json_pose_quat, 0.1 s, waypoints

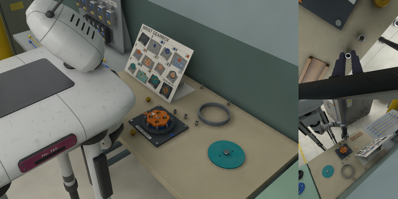R 444 253 31, 0 0 -100, -73 -68 0, 15. Base. Camera -136 -699 998, 50 61 -62, 76 -65 -2
{"arm": {"position": [0.444, 0.253, 0.031], "rotation": [0.002, 0.918, -0.397, -0.001], "gripper": 0.015}, "base": [0.000, 0.000, 0.000]}

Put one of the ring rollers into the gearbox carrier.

{"arm": {"position": [0.446, 0.250, 0.069], "rotation": [0.001, 0.918, -0.398, -0.001], "gripper": 0.000}}
